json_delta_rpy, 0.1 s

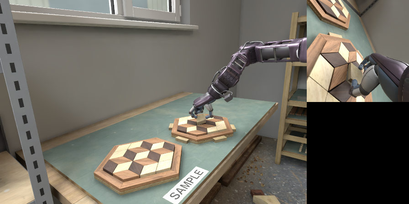R 492 -137 58, 5 -22 -98, 98 18 1, 21, tips 14 16 91, 14 61 92, 5 38 53, -9 36 47, -18 35 43. Base. Camera 378 679 359, 36 -90 -26, -93 -36 -5

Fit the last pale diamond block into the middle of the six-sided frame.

{"arm": {"position": {"x": 0.1, "y": 0.4, "z": -1.6}, "rotation": {"roll": 1.7, "pitch": 0.4, "yaw": 0.0}, "grip": 0.07}}
